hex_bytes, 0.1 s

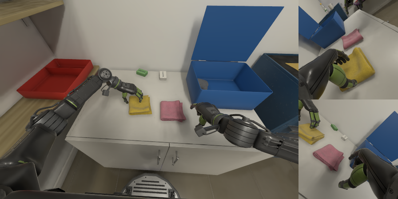R 216 456 291, -7 96 28, -12 -28 95, 54, tips 15 -1 125, 15 94 125, 7 43 74, -10 41 66, -21 39 60. L -96 522 444, 13 99 -2, -99 13 -7, 66, tips 15 -6 125, 21 -87 125, 4 -88 125, -13 -88 122, -28 -90 109. Base. Head 3 49. Camera 581, 0 75 66, 100 0 0

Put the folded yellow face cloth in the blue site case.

8008008008008008006EE8008008008008008008008008008008008008008008007FE81283F7F48087FA4E9800800800800800800800800800800800800800800800800800800800800
